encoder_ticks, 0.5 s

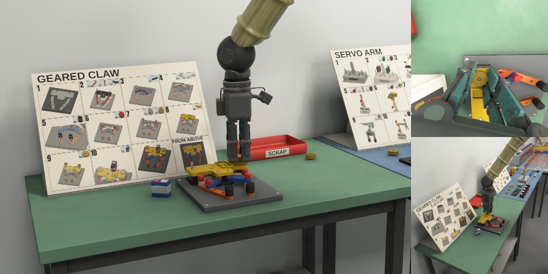R joints 129 -3 4 91 -2 -38 144, 819 -164 830, 0 0 -100, -67 74 0, 23. Torso joints 569. Base. Camera 55 869 1188, 62 -74 -24, -77 -63 -4
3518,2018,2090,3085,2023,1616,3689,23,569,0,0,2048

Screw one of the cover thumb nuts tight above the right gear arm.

3517,2033,2106,3085,1989,1614,3637,34,568,0,0,2048
